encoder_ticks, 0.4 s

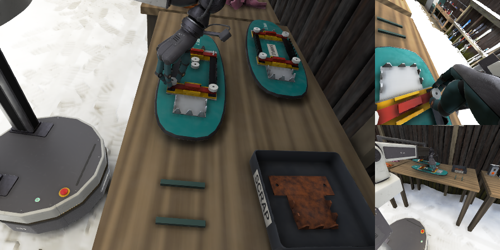R joints 0 84 200 -26 -112 135, 652 -88 921, 0 0 -100, -75 -66 0, 20, tips 14 29 122, 23 63 123, 6 65 122, -8 28 64, -17 31 56. Torso joints 692. Base. Camera 705 -640 1338, 1 68 -73, 99 10 10
2051,3003,200,1757,779,3579,20,14,29,122,23,63,123,6,65,122,-8,28,64,-17,31,56,692,0,0,2048

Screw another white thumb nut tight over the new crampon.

2036,3006,181,1707,832,3469,24,14,27,122,23,66,123,6,68,123,-8,28,63,-16,31,57,692,0,0,2048
